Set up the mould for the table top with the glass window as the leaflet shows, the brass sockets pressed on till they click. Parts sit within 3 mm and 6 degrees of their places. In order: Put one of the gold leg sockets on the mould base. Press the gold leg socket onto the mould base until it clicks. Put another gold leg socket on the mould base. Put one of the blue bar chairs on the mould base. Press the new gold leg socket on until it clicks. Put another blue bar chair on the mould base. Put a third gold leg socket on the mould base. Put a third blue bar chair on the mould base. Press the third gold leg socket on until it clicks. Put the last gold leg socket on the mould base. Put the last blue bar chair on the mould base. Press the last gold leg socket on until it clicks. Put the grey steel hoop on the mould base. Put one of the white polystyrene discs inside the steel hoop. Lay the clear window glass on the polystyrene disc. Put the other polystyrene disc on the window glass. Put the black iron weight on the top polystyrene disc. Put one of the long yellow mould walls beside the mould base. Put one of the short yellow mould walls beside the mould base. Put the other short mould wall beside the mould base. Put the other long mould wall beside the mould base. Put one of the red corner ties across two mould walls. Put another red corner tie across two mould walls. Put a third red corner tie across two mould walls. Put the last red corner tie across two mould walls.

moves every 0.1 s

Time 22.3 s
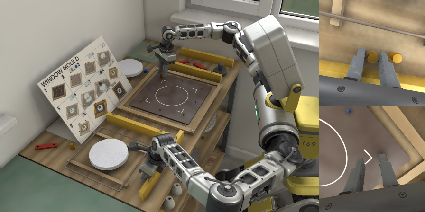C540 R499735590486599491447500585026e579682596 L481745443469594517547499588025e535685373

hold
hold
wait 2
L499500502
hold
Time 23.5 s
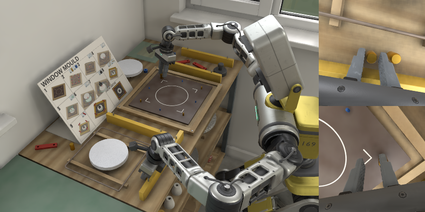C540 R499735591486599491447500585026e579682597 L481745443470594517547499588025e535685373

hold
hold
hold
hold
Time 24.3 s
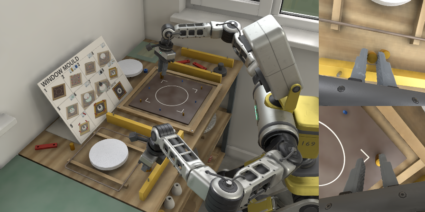C540 R498732593484598491449500586026e579680596 L482734446471594518552500586017e535682374

R478490525499512504500 L517467535500512500500e494481516
R477496526499515504500 L521480545500514500500e489484523
R478498526499516505500 L524492551500516500500e486489527
R478499524499516506500 L525499552501517500500e485493529
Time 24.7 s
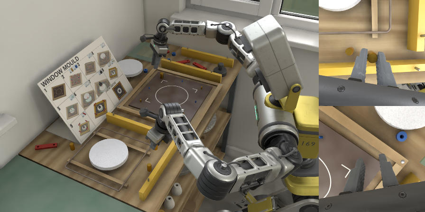C540 R488730604477597494469498595026e572680593 L492726465475594523569500573017e531675383

R479500524499516506500 L525502552501518500500
R479501525498515505500 L525502552500519500500
R479505524498514505500 L525503553500519500500
R481512522498512505500 L525503553501518500500
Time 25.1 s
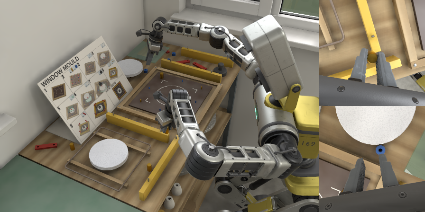C540 R480732614468595497491500600026e565683589 L503727487483594529586500551017e525674398

R486512516499509504500 L525503552501518500500
R493507508 L525502551500517500500e492499543
L525503551500516500500e494500545
L525505551501515500500e496503546
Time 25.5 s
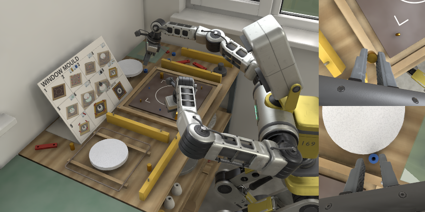C540 R477734617466594498496500600026e560686586 L514729509491594532596500529017e522674417

L523510547501512500500
L519515539500509500500
L513514526500506500500
L506508512
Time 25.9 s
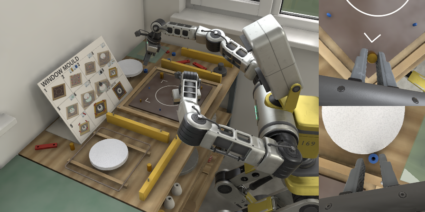C540 R477734617466594498496500600026e561686586 L521734524495594533599500517017e521677433

hold
hold
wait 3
L500500499
L500500498
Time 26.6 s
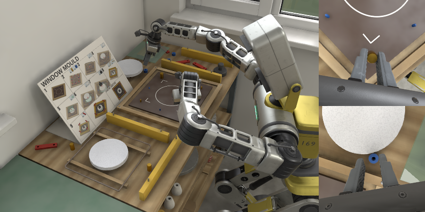C540 R477734617466594498496500600026e561686586 L521734524495594534599500517017e521677433

hold
hold
hold
R500508500500500500511 L500502501
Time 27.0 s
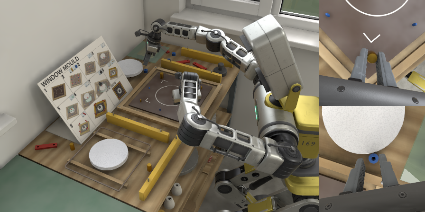C540 R477734617466594498496500600026e561686586 L521734523495594534599500517017e521677433

R500517500 L500505501
R499523500 L500507501
R499523500 L500508500
R500520500 L500511500
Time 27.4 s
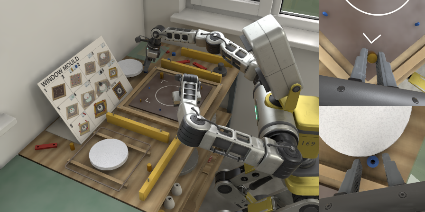C540 R477744617466594498496500600037e561690587 L521737523495594534599500517017e521678433

R501515500 L500512500
R500509500 L501511500
L501508500499501500500
hold
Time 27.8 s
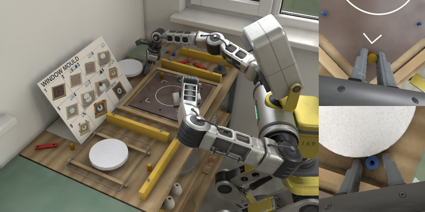C540 R477747617466594499496500600037e561691588 L521738523494594534599500517017e521679433

hold
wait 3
R499501501
hold
hold
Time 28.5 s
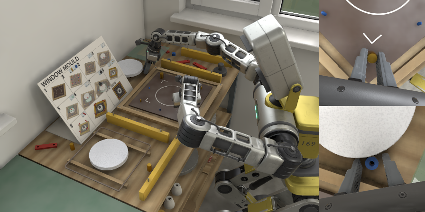C540 R477747617466594499496500600037e561691588 L521738523494594534599500517017e521679433

hold
R500501501500501500463 L501508500499500499510
L501508500499500499509
R500500501500500500500 L500503501500500500500
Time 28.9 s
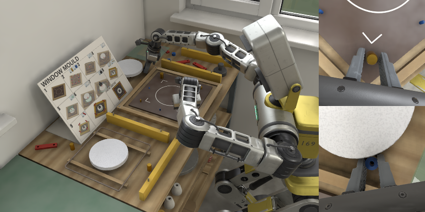C540 R477747618466594499497500600020e561691588 L522740524495594533599500517026e521680434

hold
L500493500
L499484500
L500478500
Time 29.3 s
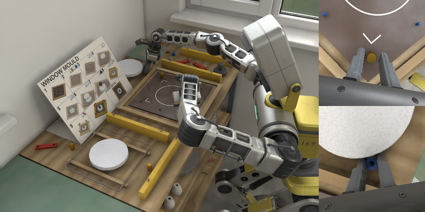C540 R477747618466594499496500600020e561691588 L521736524494594534599500517026e521679433

L501479501
L505485503
L512495507
L512503507
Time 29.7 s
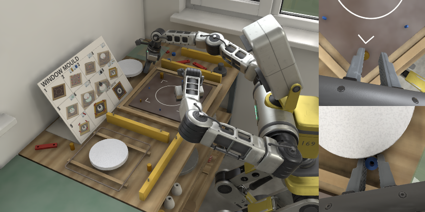C540 R477747618466594499496500600020e561691588 L525731525494594533599500517026e522676435

L507508504
L502511501
L501512500500500499500
L501513499499500498500
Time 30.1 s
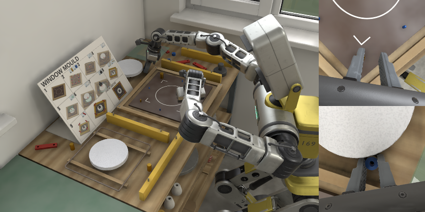C540 R477747618466594499496500600020e561691588 L526733526494594534599500517026e522676436

R500501500 L502517499
L502519498498500497500
hold
hold
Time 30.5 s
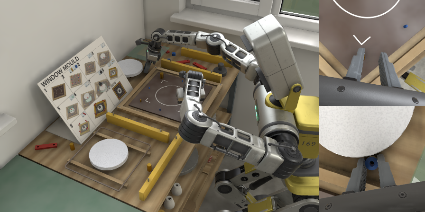C540 R477747617466594499496500600020e561691588 L526735526494594534599500517026e522677436

hold
hold
R499486500 L501500499499500499500
R501471499 L500488500499500500500
R510463493500503500500 L499486500
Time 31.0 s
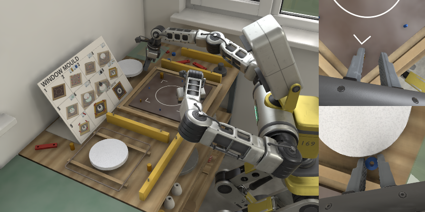C540 R477741617466594499496500600020e561689588 L526733526494594533599501517026e522676436

R522466487500506500500 L500492500
R531478481500508500500
R537488477500510499500
R540494473499512499500
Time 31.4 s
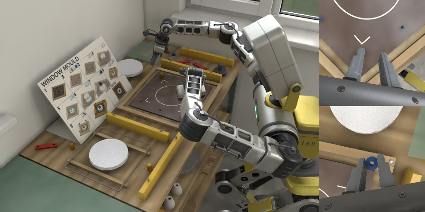C540 R489731610466594503508499600020e579681596 L526731526494594533599500517026e523675436

R543496471499514500500
R545498471499515500500
R546499471500516499500e535519512
R545503471500515498500e529521509
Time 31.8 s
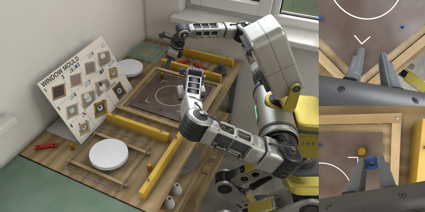C540 R507729597466594510529500596020e596686602 L526731526494594533599500517026e523675436

R544508472500514499500e526518506
R537516477499512499500
R527525483499509499500
R515523491499505499500
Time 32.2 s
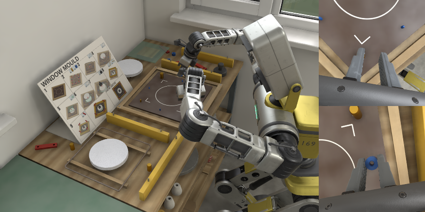C540 R522735587469594515546500589020e606693604 L526731526494594533599500517026e523675436

R506511497
hold
R500500500
hold
R500504500501500499500
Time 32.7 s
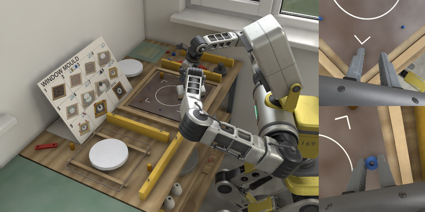C540 R524738587470594515547501588020e607694604 L526731526494594533599500517026e523675436

R500510500
R500512500
R500510500
R500506500
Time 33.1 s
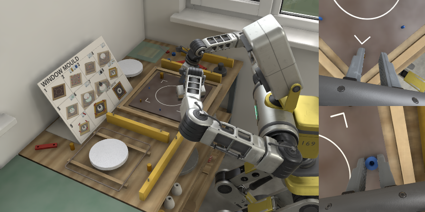C540 R524742587470594516547500588020e607695604 L526731526494594533599500517026e523675436

hold
hold
R500502500500500500517
hold
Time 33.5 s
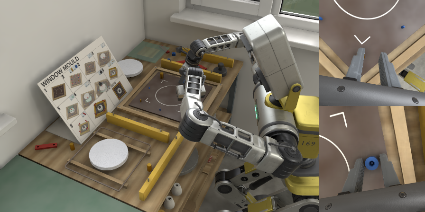C540 R524742587470594516547500588037e607695604 L526731526494594533599500517026e523675436

R500501500
hold
R499496499500499499500 L500500496
R497484496500498499500 L501500484
R492475489500495499500 L502500471
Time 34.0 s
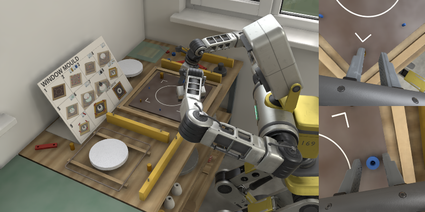C540 R523740586471594516546499589037e606694604 L526731523494594533599500517026e522675433

R482477475500488498500 L503500464e499493465
R472485463500482496500 L503500468
R468491457500477495500e457468486 L502500482
R467495456499474496500
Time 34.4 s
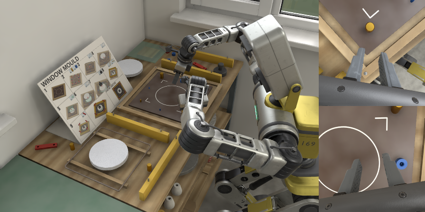C540 R513732572473596509523498597037e592683601 L527731511494594534599500517026e522673421

R467497456499471497500 L500500500
R467498455499469497500 L500500500
R467497454498468498500
R468497455498467499500
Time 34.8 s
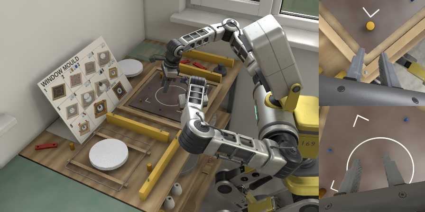C540 R498731553476597496479499598037e574677592 L527731511494594533599500517026e522673421

R468497455498467501500
R467497455497468502500
R467497455497469502500e465502469
R468498456497471503500e465504466
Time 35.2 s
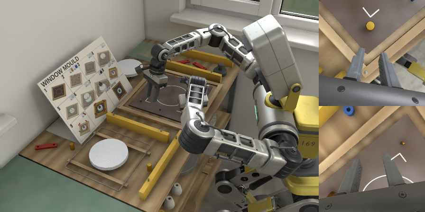C540 R484730535481596482437502577037e557677581 L527731511494594533599500517026e522673421

R468499456497474504500e468508465
R469503458497477504500e470511463
R473509464497482504500
R480512473498487503500
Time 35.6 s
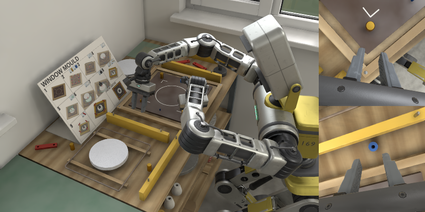C540 R471731517484595471414501552037e544682565 L527731511494594533599500517026e522673421

R489508487
hold
R500500501500500501500
hold
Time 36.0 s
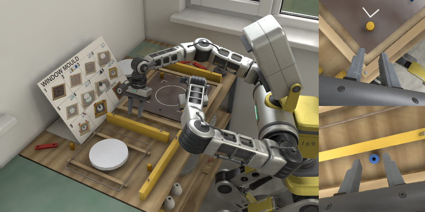C540 R468733514484594470412500547037e542684562 L527731511494594533599500517026e522673421

hold
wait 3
R500499501
hold
hold
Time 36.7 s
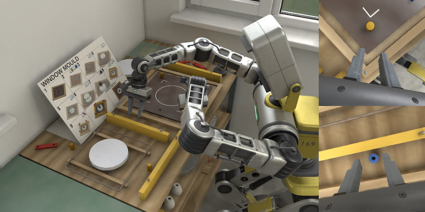C540 R468733514484594470412500547037e542684562 L527731511494594533599500517026e522673421

hold
R500519499
R500537499
R500537500
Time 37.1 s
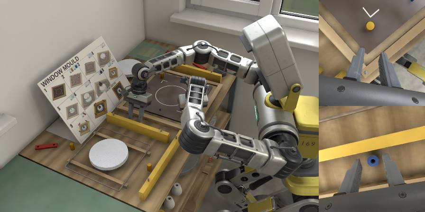C540 R468743514484594470412500547037e542687563 L527731511494594533599500517026e522673421

R500523500
R501510500
R500503500
R500500500
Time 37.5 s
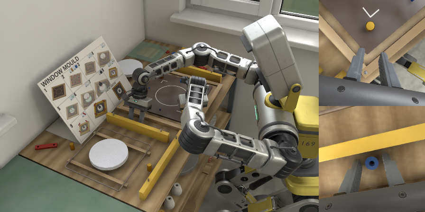C540 R468747514484594470412500547037e541690563 L527731511494594533599500517026e522673421

hold
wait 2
R500500500500500500463 L500500500500501500507
hold
hold
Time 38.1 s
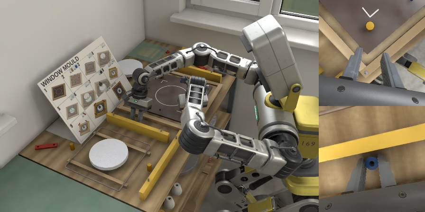C540 R468747514484594470412500547021e541690563 L527731511494594533599500516033e522673421

hold
R500491500 L496496494500498500500
R500476500 L489489484500495500500
R505466503500496500500 L480487472500491500500
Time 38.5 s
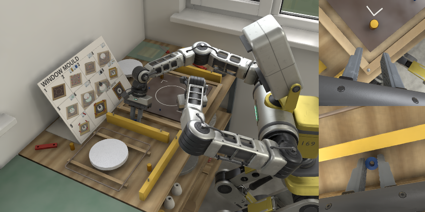C540 R468742514484594470412500547021e542688563 L525729508493594533598500519033e522673418

R516468510500490500500 L473491462499487499500
R523477517500485500500 L469496456498484499500
R527488519500482499500 L468499455498482500500
R527496518500481499500 L468501455499481500500
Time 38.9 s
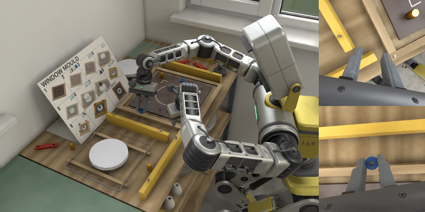C540 R477732519490594467404500529021e547684570 L512727491487595529591500540033e524673403

R526501518500481500500 L469501457500481500500
R526503518500481500500 L470501457500481500500e512500470
R526504518500480499500 L470501457500481501500
R526507518500481499500 L469502456500482501500
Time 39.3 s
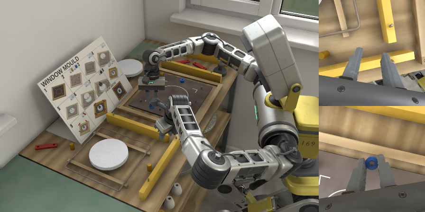C540 R488733527500594466400500501021e553686579 L499727473479594525577500564033e529673389

R524514517500484499500e514505516 L468504454500482501500
R518515513500489500500 L470508458500485501500
R508508506500494500500 L474514464501488501500
L483515475501492500500
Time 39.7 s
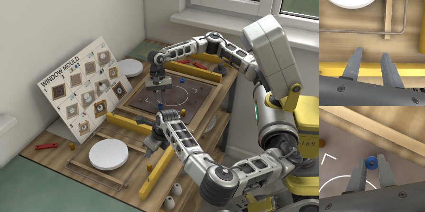C540 R496738532506594466401500483021e557688584 L486730455473594521561500580033e533678379

L492508488
hold
hold
hold
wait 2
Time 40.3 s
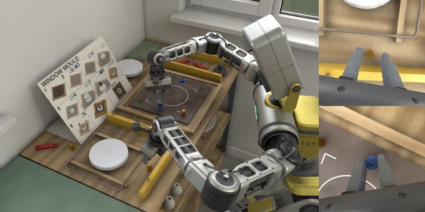C540 R496738532506594466401500483021e557688583 L484732452473594520558499581033e533679378

L501500501
hold
L500500501
hold
hold
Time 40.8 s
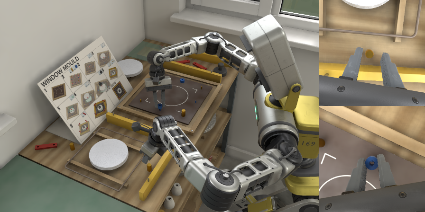C540 R496738532506594466401500483021e557688583 L484732453473594520558499581033e533679378

R501503499 L501512499499500501500
R501505499501500500500 L501524498
R501507500 L501524498
R500508500 L501516499
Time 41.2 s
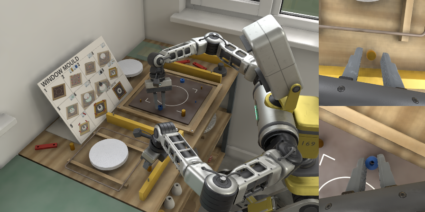C540 R496740532506594467401500483021e557688583 L484740452472594519558501581033e533682378

R500508500 L500513500
R500507500 L500513500
R500504500 L500508500
hold
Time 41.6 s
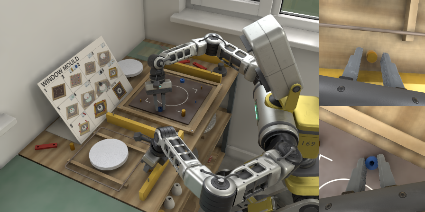C540 R496742532506594467401500483021e557690584 L484744452472594520558501581033e532684377

hold
hold
hold
L499501500
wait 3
R500502500500500500510 L500500500500500500467
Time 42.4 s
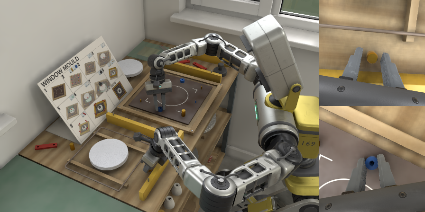C540 R496742532506594467401500483021e557690584 L484744452472594520558501581033e532684378

hold
hold
hold
R500493500 L500494500
